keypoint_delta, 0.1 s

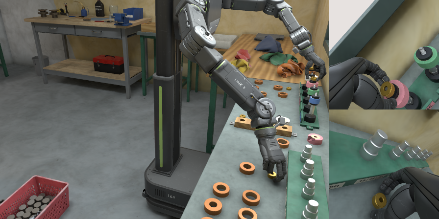R 335 549 680, 0 100 0, 20 0 -98, 39, tips 13 14 105, 20 65 105, 5 65 105, -8 34 56, -17 33 50. L 699 421 1222, 0 100 -1, -82 1 57, 31, tips 13 -17 104, 20 -61 105, 6 -61 105, -8 -34 55, -18 -33 49. Base. Camera 563, 0 43 90, 100 0 0

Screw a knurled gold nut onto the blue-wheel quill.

R500500500501500495499500504t500504500i500497500m500497500r501500500l500500500 L500500500t500500500i500500500m500501500r500500500l500500500 B500500500
